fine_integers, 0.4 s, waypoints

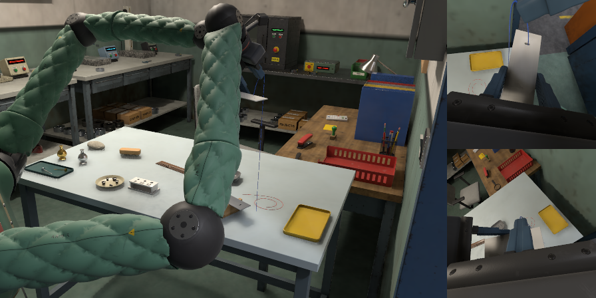R 828 120 496, 58 51 -64, 56 -81 -14, 0. L 783 166 429, 39 -57 -72, -83 -56 0, 49. Camera 552 -936 676, 16 92 -35, 99 -16 3
82815,12005,49568,-24615,-6852,-10753,0,78328,16636,42922,23266,-12306,9287,4933

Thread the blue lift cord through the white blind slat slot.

83016,11733,49147,-24619,-6848,-10754,0,78311,16628,42939,23265,-12304,9289,4600
